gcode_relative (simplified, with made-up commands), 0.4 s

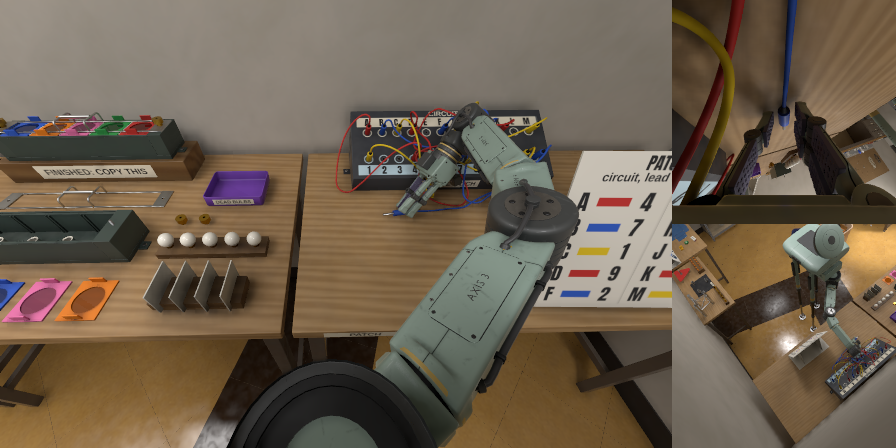R 732 -205 846, -34 57 -75, -94 -15 31, 27. Base. Head -2 47. Camera 235 -3 1313, 68 -2 -73, -3 -100 0

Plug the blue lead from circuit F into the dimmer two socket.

G91 G1 X0.0 Y0.0 Z0.0 A0.0 B0.0 C0.0 S0.5
